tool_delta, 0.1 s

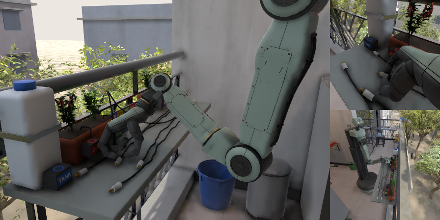R -129 360 704, 1 87 -48, -100 0 -2, 10, tips 22 36 129, 24 77 130, 8 52 89, -13 49 80. Base. Camera 371, 0 28 96, 100 0 0

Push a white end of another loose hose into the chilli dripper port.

R499497506500500500499t500500500i500500500m500500499r500500500 B500500500
